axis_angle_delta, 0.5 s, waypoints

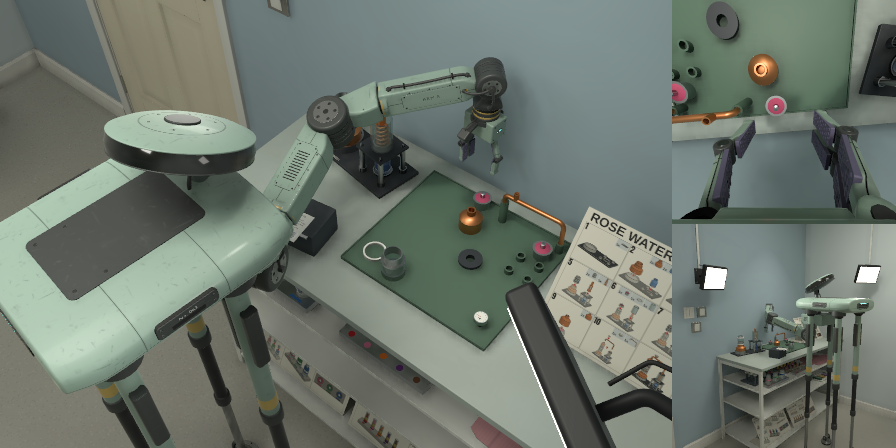R 830 -101 159, -1 0 -100, -1 100 0, 72. Base. Camera -257 -909 1442, 41 53 -75, 74 -67 -7

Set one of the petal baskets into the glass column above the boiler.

position: 0.3 -1.7 -3.3; rotation: -0.30 -0.93 -0.23 0.4
base: 0.0 0.0 0.0
